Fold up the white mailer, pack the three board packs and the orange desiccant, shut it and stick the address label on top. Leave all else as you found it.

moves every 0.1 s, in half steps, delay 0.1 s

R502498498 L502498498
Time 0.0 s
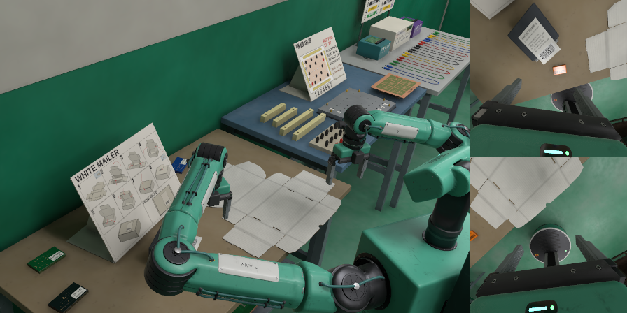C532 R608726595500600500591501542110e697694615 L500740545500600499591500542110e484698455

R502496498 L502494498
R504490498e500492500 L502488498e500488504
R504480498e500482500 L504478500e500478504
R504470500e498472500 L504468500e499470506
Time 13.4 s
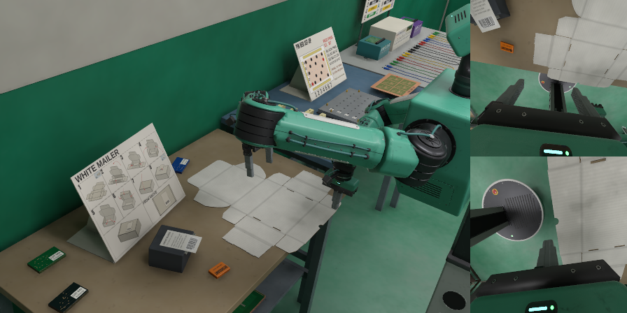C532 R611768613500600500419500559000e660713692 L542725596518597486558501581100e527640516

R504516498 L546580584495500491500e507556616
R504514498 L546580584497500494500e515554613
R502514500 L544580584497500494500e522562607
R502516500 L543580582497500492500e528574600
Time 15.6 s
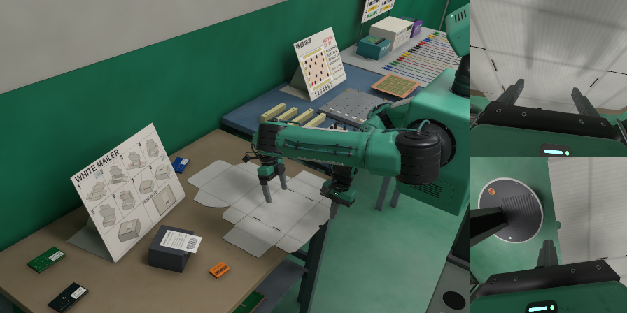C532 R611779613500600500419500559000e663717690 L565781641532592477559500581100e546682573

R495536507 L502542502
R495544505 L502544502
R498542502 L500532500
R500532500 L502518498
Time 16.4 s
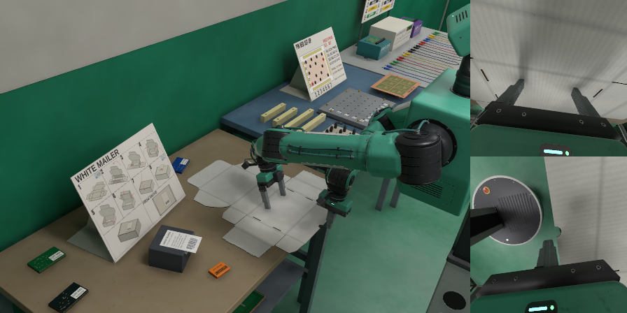C532 R610791615500600500419500559000e665720688 L565789642532592477559500581100e550689575

R491498505
R483496510
R485492510
R491492505
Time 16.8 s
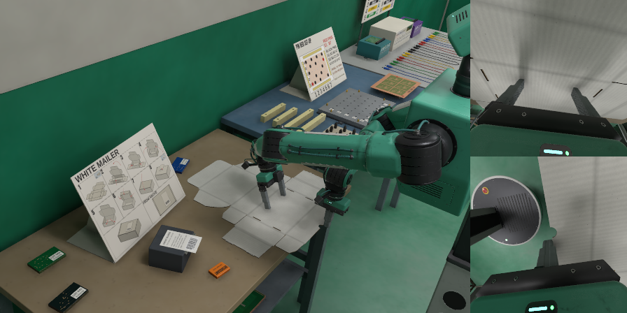C532 R608790616500600499419501559000e664720689 L565789642532592477559500581100e550689575

R491488505502500502500 L502510496
R491480505
R489468507
R487456509
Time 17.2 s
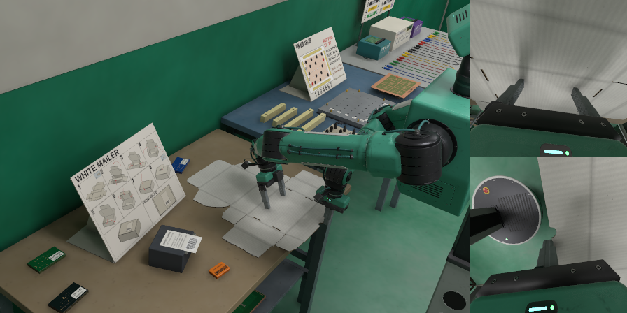C532 R608787617500600500419501559000e664719689 L565789642531592477559500581100e550689576

R480448514
R478450516
R500478498
R526516481
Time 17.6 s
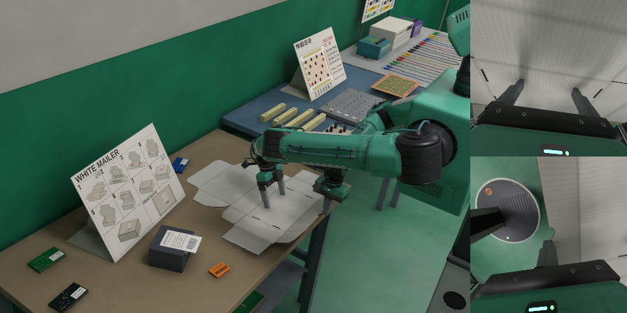C532 R605778618500600500419501559000e662715692 L565788642531592477558500581100e550688576

R529546479507500511500e512522487
R513560489514500520500
R494540501517500524500
R483508510519500526500
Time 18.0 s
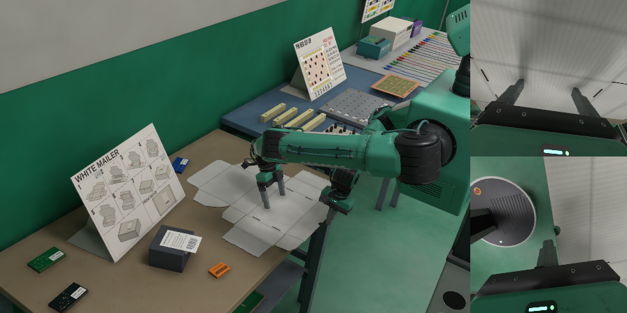C532 R609788615491599506420489558000e664719689 L565789642531592477559500581100e550689575

R482488512519500526500
R487480509519500526500
R480474512519500526500
R474470517516500522500
